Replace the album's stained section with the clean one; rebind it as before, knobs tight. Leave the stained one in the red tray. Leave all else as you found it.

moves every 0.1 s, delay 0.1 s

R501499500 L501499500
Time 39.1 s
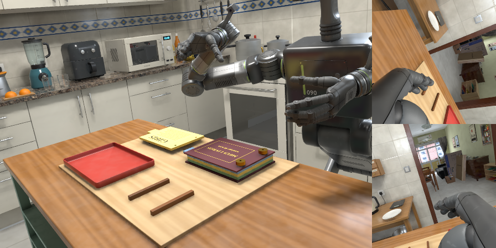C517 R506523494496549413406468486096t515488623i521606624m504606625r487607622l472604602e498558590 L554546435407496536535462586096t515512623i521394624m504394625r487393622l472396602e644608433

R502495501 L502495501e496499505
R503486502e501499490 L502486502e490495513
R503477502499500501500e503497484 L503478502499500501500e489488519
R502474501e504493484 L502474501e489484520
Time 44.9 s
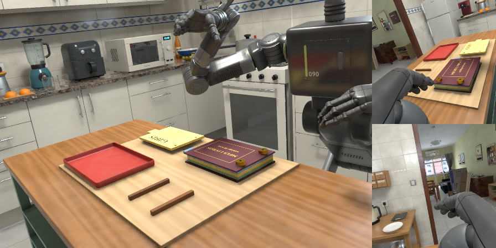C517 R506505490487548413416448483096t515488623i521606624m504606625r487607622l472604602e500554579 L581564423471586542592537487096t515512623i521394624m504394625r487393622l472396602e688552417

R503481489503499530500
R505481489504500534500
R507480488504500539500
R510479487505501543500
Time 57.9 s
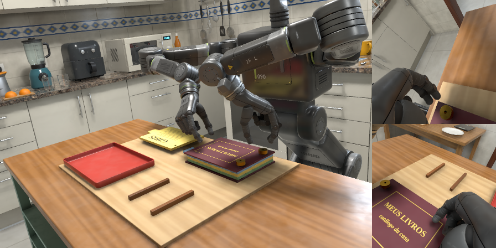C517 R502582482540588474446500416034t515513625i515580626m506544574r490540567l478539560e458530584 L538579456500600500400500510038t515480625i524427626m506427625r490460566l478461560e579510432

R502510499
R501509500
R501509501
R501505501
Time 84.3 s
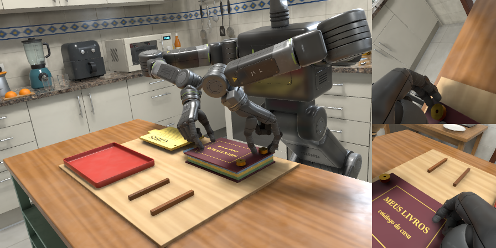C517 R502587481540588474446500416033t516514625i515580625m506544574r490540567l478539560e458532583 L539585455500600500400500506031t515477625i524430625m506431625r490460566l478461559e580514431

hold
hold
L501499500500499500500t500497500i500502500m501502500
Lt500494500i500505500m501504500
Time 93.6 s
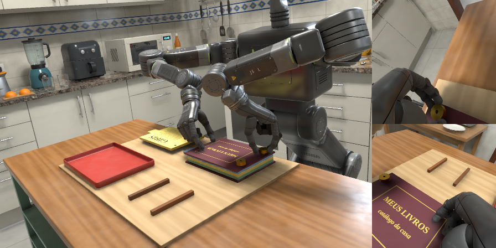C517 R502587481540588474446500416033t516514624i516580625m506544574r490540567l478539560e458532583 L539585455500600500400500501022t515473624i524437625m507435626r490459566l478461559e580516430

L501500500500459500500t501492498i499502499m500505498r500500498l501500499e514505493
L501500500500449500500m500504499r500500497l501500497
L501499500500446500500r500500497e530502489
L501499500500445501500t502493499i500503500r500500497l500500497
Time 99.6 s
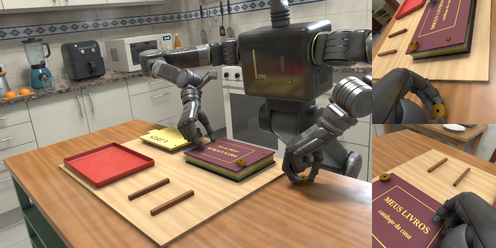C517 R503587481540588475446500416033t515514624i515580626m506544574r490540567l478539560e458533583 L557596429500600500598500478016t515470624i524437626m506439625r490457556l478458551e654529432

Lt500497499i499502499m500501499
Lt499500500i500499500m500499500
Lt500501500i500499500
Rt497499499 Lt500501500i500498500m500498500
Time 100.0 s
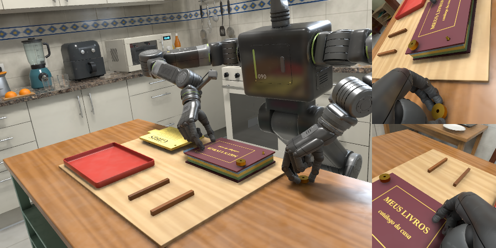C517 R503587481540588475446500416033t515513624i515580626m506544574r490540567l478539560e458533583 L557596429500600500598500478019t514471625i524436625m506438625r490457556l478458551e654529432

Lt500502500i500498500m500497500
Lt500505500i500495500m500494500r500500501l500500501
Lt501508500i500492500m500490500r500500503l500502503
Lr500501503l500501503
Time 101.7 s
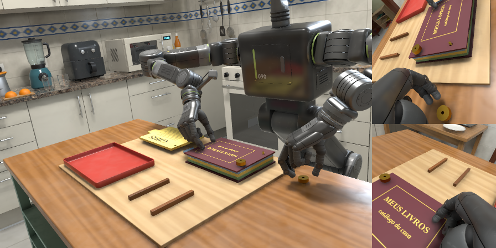C517 R503587481540588475446500416033t515514625i515580626m506544574r490540567l478539560e458533583 L558591429501600500595499469038t515480624i524427625m506427625r490460566l478461560e653528432

L494477502500544500500
Rt497499499 L489475504500550500500e455485483
L483478506500550500500e446483484
L475484509500550500500e435486486
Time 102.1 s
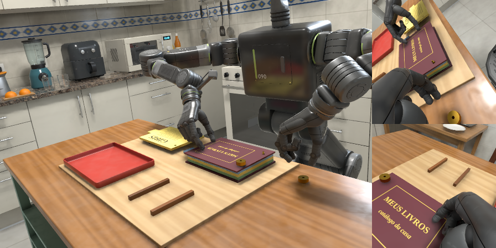C517 R503587481540588475446500416033t515514624i515580626m506544574r490540567l478539560e458533583 L556583430500600500564499423038t515480624i524427625m506427625r490460566l479461560e642524427

L468492512500550500500e425492490
Ri499500500 L464497513500550500500e422494497
L463498513500550500500e421497504
L466500513499550500500e426498511
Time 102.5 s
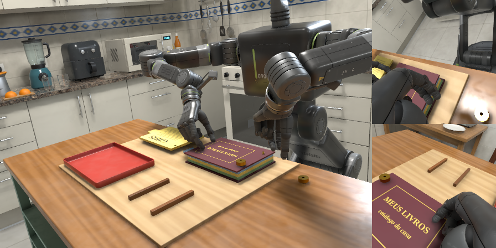C517 R503587481540588474446500416034t515513624i515580625m506544574r490540567l478539560e458533583 L541579434500600500487500401038t515480624i524427625m506427625r490460566l479461560e604519423

Rt497501501 L467499512499550500500e431500517
L470498511499550500500e440499521
Ri499501500 L474500510500549500500e449499522
L481499508500542500500e462497519
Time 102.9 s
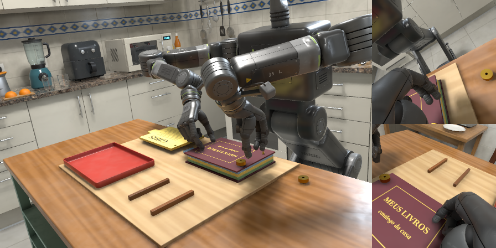C517 R502587481540588474446500416033t516513625i515580625m506544574r490540567l478539560e458533583 L527579439500600500423500436038t515480624i524427625m506427625r490460566l479461560e578519431

L487499505500532500500e475494515
L493499503500518500500e486493510
Rt496500500
hold
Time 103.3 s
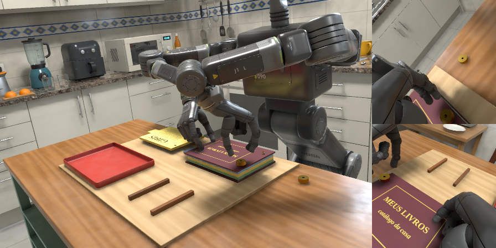C517 R502587481540588474446500416033t516514625i515580625m506544574r490540567l478539560e458533583 L522579441500600500405500470038t515480624i524427625m506427625r490460566l479461560e571517435

hold
hold
L500507500
Rt495500499i500500499 L500515499
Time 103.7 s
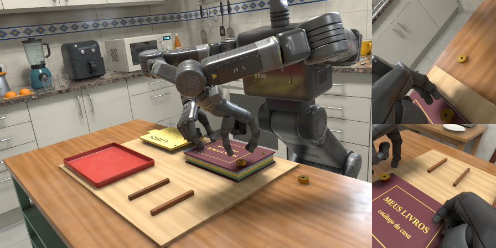C517 R502587481540588474446500416033t516514625i515580625m506544574r490540567l478539560e458533583 L522580441500600500405500470038t515480624i524427625m506427625r490460566l479461560e571518435

L501518499
L501514500
Ri501500501 L501508501
hold
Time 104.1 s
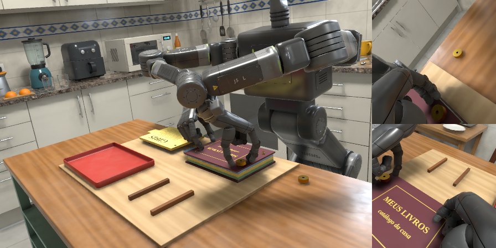C517 R502587481540588474446500416034t516513624i515580625m506544574r490540567l478539560e458533583 L522586441500600500405500470038t515480624i524427625m506427625r490460566l479461560e570521435

hold
hold
Lt500494500i500506500m500505501
Lt500488500i500511500m500510501
Ri499500500 L501499500499499500500t500488500i500512500m500512500
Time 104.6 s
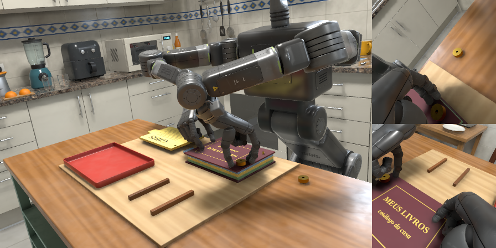C517 R502587481540588474446500416034t516513624i516580626m506544574r490540567l478539560e458533583 L522586441500600500405500470032t515477625i524430625m506429625r490460566l479461560e570521435

Rt494501500 L501499500499498500500t500496499i500502499m500502499
L501499500500497500500t501493498i499502499m500502498r500500498l500499498
L500499500500495501500t501487496i499504498m500504497r500500497l501500497
L501499500500484500500t501486496i499506499m500506498l501499497
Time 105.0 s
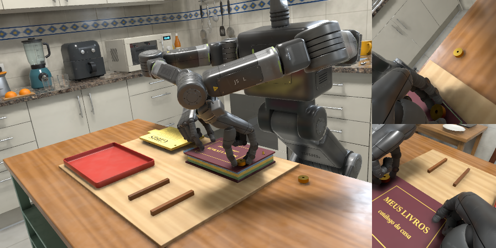C517 R503587481540588474446500416033t516514624i515580626m506544574r490540567l478539560e458533583 L522586440500600500406500466019t515470624i524437625m506436625r490460565l478461559e571521435

L501499500500472500500r500500497l501499497e508501495
L501499501500459500500t503487496i499506498r500500497
Rt495501500 L501499501500449501500i499506498l500500498
Ri500499500 L501499500500445501500r500500497l500500498e535503482
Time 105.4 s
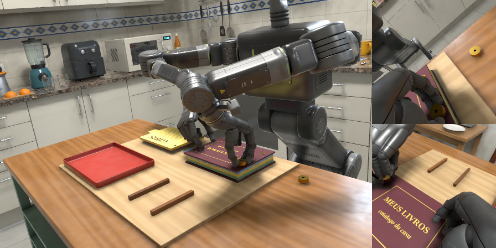C517 R503587481540588474446500416033t516514624i515580626m506544574r490540567l478539560e458533583 L522586440500600499424499435017t514469624i524437625m506437624r490459562l479460555e574522433

L501499500500445500500
L501499501500444500500r500499497l500499498e546496484
L501499501500445501500
L500499501500444501500e550491490
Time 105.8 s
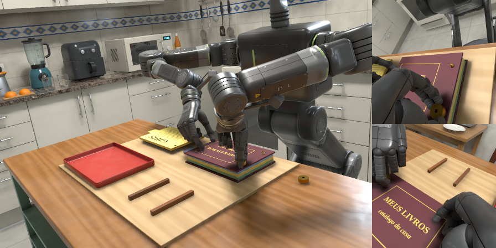C517 R503587481540588474446500416033t515514624i515580626m506544574r490540567l478539560e458533583 L522586440501600499506499400017t515469624i524437625m506437624r490459558l479459553e596522424

L500499500500446501500r500499498l500499498
L500499500500448501500e541484498
L500499500500451500500
L500499500500457500500e520474505
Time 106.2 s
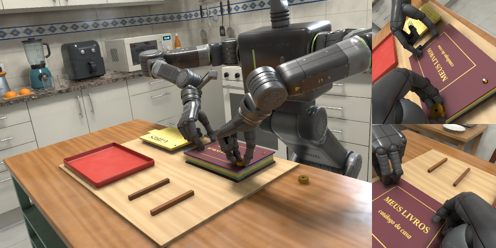C517 R503587481540588474446500416033t515514624i515580626m506544574r490540567l478539560e458533583 L522586440501600499568499427017t515468624i524437625m506437624r490458556l478458551e610518423

L499499500500466501500
L499499500500470501500
Rt495500500i499500499 L499499500500472500500t501489497i498507498r499499500e488458515
Ri500500499 L500499500500474499500e483458517
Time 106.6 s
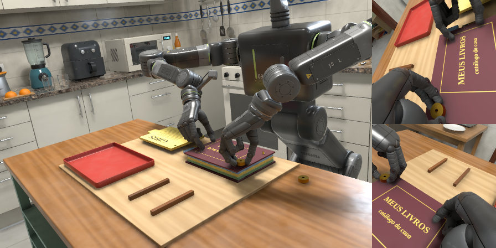C517 R503587481540588475446500416033t515514624i515580626m506544574r490540567l478539560e458533583 L522586440500600500597500478017t516468624i524437625m506437624r490458556l478458551e614502427

L500499500500476499500e489475511
Ri500500501 L500500500500478500500e498496502
Rt495499500 L500500500500478500500e503511495
L500499500500477500500e505520491
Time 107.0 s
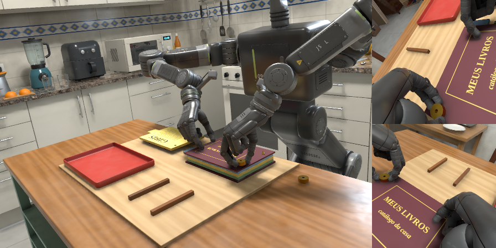C517 R503587481540588475446500416033t516514625i515580625m506544574r490540567l478539560e458533583 L522586441501600500599499511017t515469624i523437625m506437624r490457556l478458551e612497429

L500500500499469500500e502528488
Ri500501500 L500500499499456500500e487530490
L500499499500447500500
L500499499500444500500
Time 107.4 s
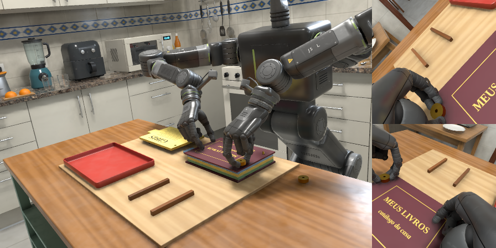C517 R503587481540588474446500416033t516514625i515579626m506544574r490540567l478539560e458533583 L522586441501600501580499559017t516469624i523437625m506437624r490457556l478458551e607507426

Ri501501499 L500499499499444500500t500488496i499507498e448496511
Rt495499499 L500499499499444500500
Ri500501500 L500499499499444500500e451500516
Rt495498499 L501499499500444499500e456502517
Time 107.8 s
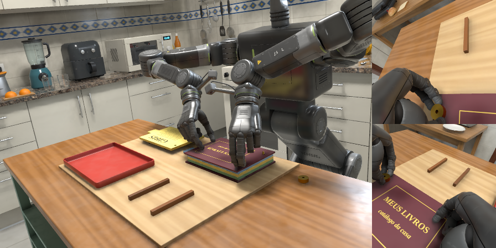C517 R502587481540588474446500416033t516514625i515580625m506544574r490540567l478539560e458533583 L522586441499600501522500598017t515470624i524438625m506438624r490457556l478458551e591507429

Ri500499501 L501499499500444499500e463501517
L501499500500444499500
Rt495499500 L501499500500449500500e476508511
Ri499500500 L502499500501456500500e482501510
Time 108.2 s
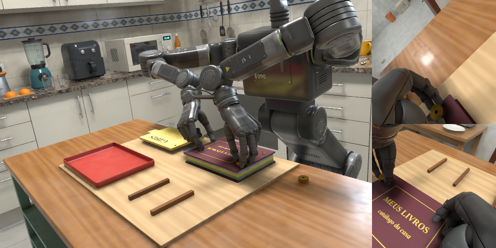C517 R502587481540588474446500416034t516513624i516580626m506544574r490540567l478539560e458533583 L522586441500600500437500577017t514470624i524438625m506438624r490457556l478458551e572510436

L502498500500471500500
L501499500500487500500
L501499500
Rt495500500i499501499
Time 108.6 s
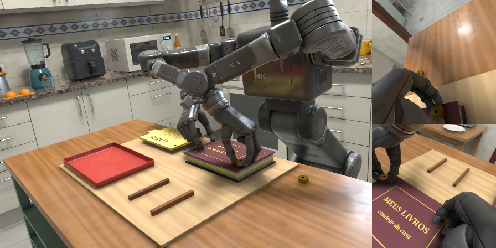C517 R502587481540588474446500416034t515513624i515580626m506544574r490540567l478539560e458533583 L522586440500600500414500551017t514470624i524438625m506437624r490457556l478458551e570510438

Lt503487497
Rt496500501 Lt501494499i500502500m500502500
L501499500500502500500t500501500i500499500m500499500
L501499500500511500500
Ri501500501 L501498500500523500500t500502500i500499500m500498500e506489500
